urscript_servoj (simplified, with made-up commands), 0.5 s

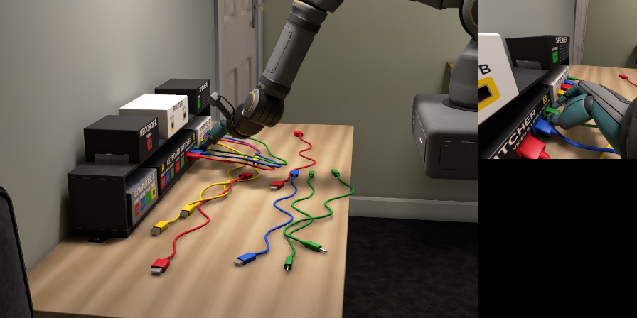R joints 21 65 12 93 43 -47 32, 604 -186 800, 74 -1 -67, 2 -100 4, 3, tips 12 30 104, 13 54 106, 5 37 53. Torso joints 580. Base. Camera 284 1149 1165, 17 -95 -28, -98 -17 -1
servoj([0.3743, 1.1344, 0.2064, 1.6252, 0.7531, -0.8267, 0.5660])
rq_move(245)
set_thumb([0.012, 0.030, 0.104])
set_index([0.013, 0.054, 0.106])
set_middle([0.005, 0.037, 0.053])
set_torso([0.580])
set_base([0.000, 0.000, 0.0000])

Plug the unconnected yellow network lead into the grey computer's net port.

servoj([0.3879, 1.0435, 0.2103, 1.7398, 0.7397, -0.8427, 0.5875])
rq_move(212)
set_thumb([0.012, 0.021, 0.104])
set_index([0.013, 0.057, 0.106])
set_middle([0.005, 0.036, 0.058])
set_base([0.000, 0.000, -0.0001])
